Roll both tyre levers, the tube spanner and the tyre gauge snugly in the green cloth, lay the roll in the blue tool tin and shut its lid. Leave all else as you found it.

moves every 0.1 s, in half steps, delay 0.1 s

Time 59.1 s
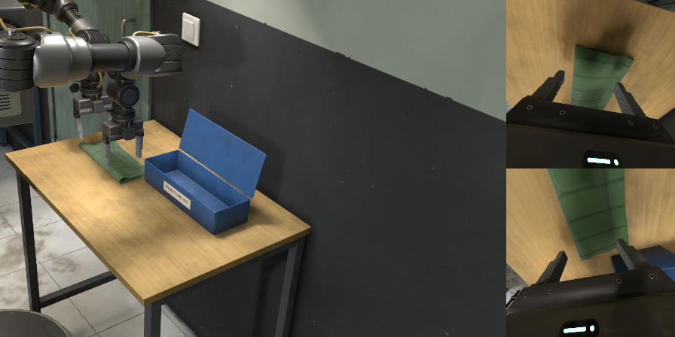C527 R423711656500600500577500563092e454611614 L393710692509599489577500564092e350612738

R498514501 L498514501
R499528498502500499500 L498530499e501518498
R499544498501500498500 L495544497501500498500e501526496
R500546500 L496546499
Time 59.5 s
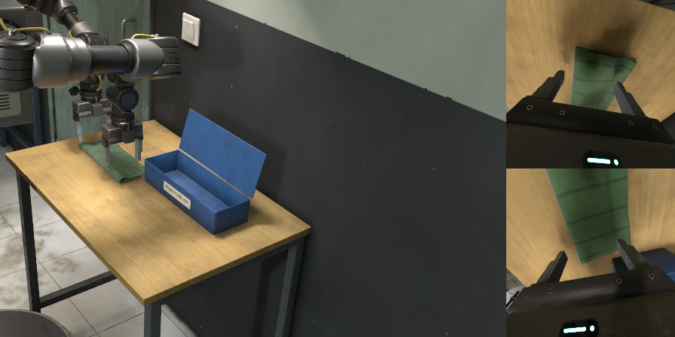C527 R423715656501600500577499563092e453615614 L392715692509599490577500564092e350615738

R498542501 L498542499
R500532500502500499500 L498534499
R500522500 L500522500
R500512500 L500512500
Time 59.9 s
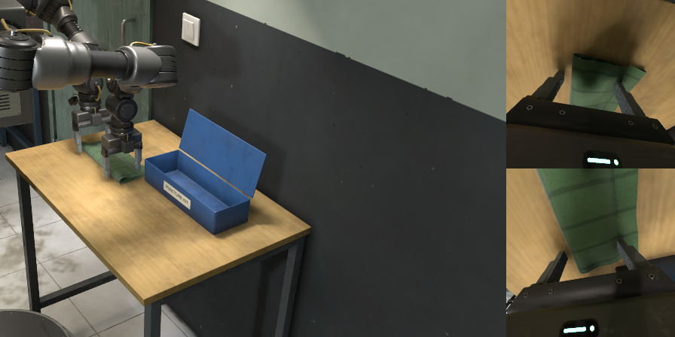C527 R422722656501600501577498563092e451620614 L392722692510599490577499564092e350620737

hold
hold
hold
R500500500500500500460 L500500500500500500460
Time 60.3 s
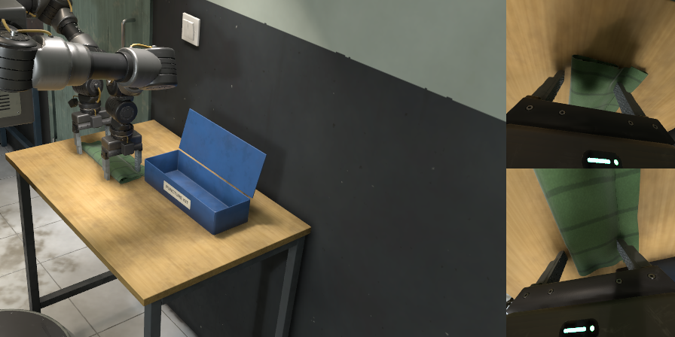C527 R422723656501600501577498564092e451621614 L392723692510599490577499564092e350620737

R500500500500500500460 L500500500500500500460
R500500500500500500460 L500500500500500500460
R499500498500500500460 L499500498500500500460
R499500498500500500490 L499500498500500500460
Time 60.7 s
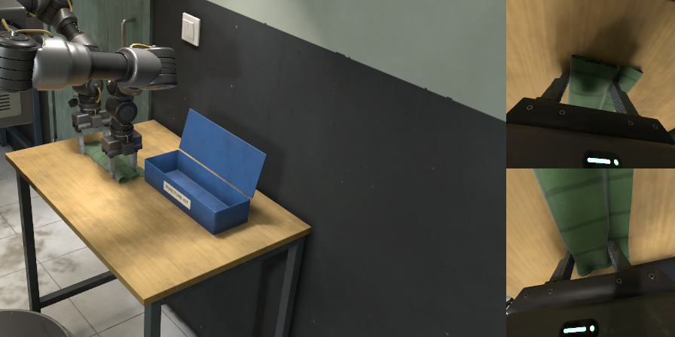C527 R422723656502600501577498564046e451620614 L392723692510599490577499564060e350621737

R499500498500500500490 L500500500500500500490
R499500498500500500490 L500500500500500500490
R500500500500500500490 L498500501500500500490
R500500500500500500490 L500500500500500500490
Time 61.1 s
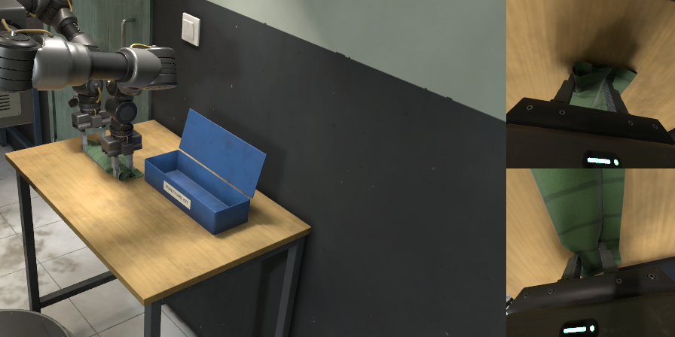C527 R422723656502600501577498564025e451620614 L392723692510599490577499564046e350621737

R500502500500500500490 L500500500500500500490
R499500498500500500490 L500500500500500500490
R499500498498500501490 L499500498500500500490
R500502500498500501490 L500500500500500500490
